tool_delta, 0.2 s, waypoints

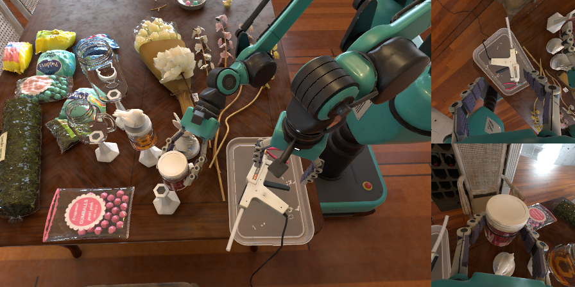R -98 624 291, -47 48 -74, -85 1 53, 72. L 144 527 251, 0 100 1, -92 -1 38, 90. Camera 789, 0 86 51, 100 -1 0

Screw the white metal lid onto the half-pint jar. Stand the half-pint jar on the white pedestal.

R515520533496501502490 L560460477501501481500
